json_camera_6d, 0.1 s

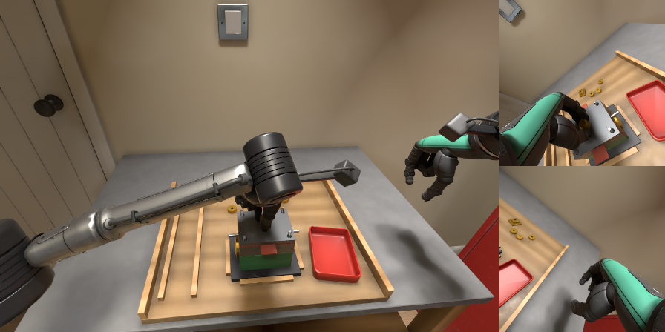R 329 39 476, -2 82 57, -10 -57 82, 19, tips 15 23 124, 16 71 125, 6 43 74, -10 40 66, -21 39 59. L 28 103 470, -1 82 57, 9 57 -82, 11, tips 15 -33 125, 24 -61 126, 6 -58 125, -9 -40 60, -21 -39 55. Base. Camera 484, 1 -82 -57
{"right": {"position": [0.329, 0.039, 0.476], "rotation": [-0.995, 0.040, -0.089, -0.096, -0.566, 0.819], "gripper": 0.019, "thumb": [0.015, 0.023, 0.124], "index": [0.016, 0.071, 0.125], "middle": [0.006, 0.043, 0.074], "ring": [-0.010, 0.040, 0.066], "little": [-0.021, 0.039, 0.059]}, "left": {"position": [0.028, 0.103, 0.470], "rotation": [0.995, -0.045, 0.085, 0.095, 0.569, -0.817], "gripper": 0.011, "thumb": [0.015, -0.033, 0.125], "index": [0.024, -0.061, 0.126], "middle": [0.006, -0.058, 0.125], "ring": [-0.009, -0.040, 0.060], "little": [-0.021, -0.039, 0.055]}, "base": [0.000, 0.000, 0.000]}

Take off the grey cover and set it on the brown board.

{"right": {"position": [0.329, 0.039, 0.476], "rotation": [-0.995, 0.041, -0.089, -0.096, -0.566, 0.819], "gripper": 0.019, "thumb": [0.015, 0.023, 0.124], "index": [0.015, 0.070, 0.125], "middle": [0.006, 0.044, 0.073], "ring": [-0.010, 0.040, 0.066], "little": [-0.021, 0.040, 0.060]}, "left": {"position": [0.028, 0.100, 0.468], "rotation": [0.995, -0.049, 0.092, 0.104, 0.568, -0.816], "gripper": 0.000, "thumb": [0.017, -0.051, 0.119], "index": [0.022, -0.051, 0.123], "middle": [0.006, -0.052, 0.122], "ring": [-0.009, -0.040, 0.059], "little": [-0.021, -0.039, 0.054]}, "base": [0.000, 0.000, 0.000]}
